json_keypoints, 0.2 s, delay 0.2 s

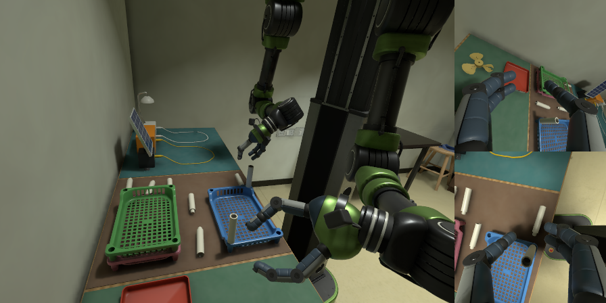R 262 -99 151, 15 -40 -91, -99 -9 -12, 45, tips 0 -32 145, 12 31 147, -12 31 147. L 559 356 258, 75 -48 -45, -24 -83 50, 46, tips 0 32 145, 12 -31 147, -12 -31 147. Base. Camera 752 547 538, -48 -77 -42, -87 50 7
{"right": {"points": [244.1, -51.7, 259.7, 294.1, -96.5, 155.0, 229.4, -102.4, 147.0], "thumb": [0.0, -31.8, 145.3], "index": [11.5, 30.6, 146.5], "middle": [-11.5, 31.0, 147.0]}, "left": {"points": [469.0, 413.6, 312.4, 551.3, 328.3, 274.6, 566.9, 383.0, 242.0], "thumb": [0.0, 31.6, 145.3], "index": [11.5, -31.1, 146.8], "middle": [-11.5, -31.1, 146.8]}, "base": [0.0, 0.0, 0.000]}

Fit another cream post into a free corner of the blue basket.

{"right": {"points": [255.8, -130.5, 225.6, 289.9, -155.7, 108.6, 225.3, -143.8, 105.7], "thumb": [0.0, -31.3, 145.4], "index": [11.5, 30.7, 146.5], "middle": [-11.5, 31.1, 147.0]}, "left": {"points": [468.9, 413.4, 312.5, 551.2, 328.0, 274.7, 566.9, 383.1, 242.0], "thumb": [0.0, 31.8, 145.3], "index": [11.5, -31.0, 147.1], "middle": [-11.5, -31.0, 147.1]}, "base": [0.1, 0.0, 0.000]}
